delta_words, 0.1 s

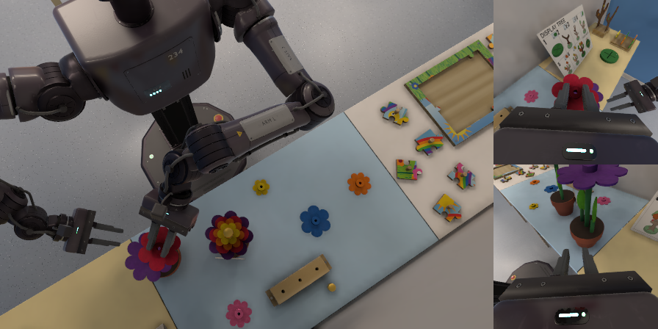R -350 1006 79, 81 57 -12, -15 0 -99, 24. L -191 817 42, -34 60 -73, -91 0 42, 25. Base. Camera 1127, 0 96 27, 100 0 0

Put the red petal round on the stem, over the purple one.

R right 0 L left 35 down 10 near 13 cw 5 close 25 B500500500
